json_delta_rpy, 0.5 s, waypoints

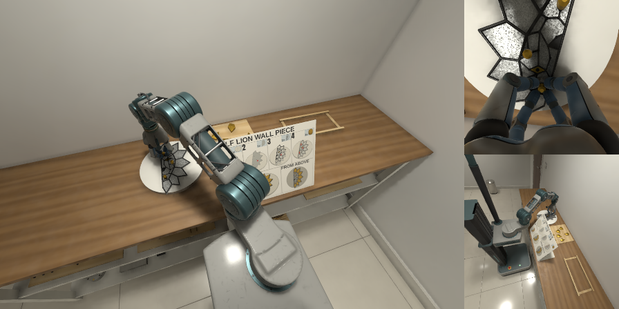R 643 293 47, 0 0 -100, 58 81 0, 19, tips 0 -20 157, 19 0 157, 0 18 157, -18 0 157. Base. Camera 12 141 741, 59 -19 -79, -30 -95 0

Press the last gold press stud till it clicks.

{"arm": {"position": {"x": 0.2, "y": 0.2, "z": 7.2}, "grip": 0.08, "thumb": {"thumb_x": 0.0, "thumb_y": 3.4, "thumb_z": 0.0}, "index": {"index_x": -2.7, "index_y": 0.0, "index_z": 0.0}, "middle": {"middle_x": 0.0, "middle_y": -2.9, "middle_z": 0.0}, "ring": {"ring_x": 2.3, "ring_y": 0.0, "ring_z": -0.1}}}
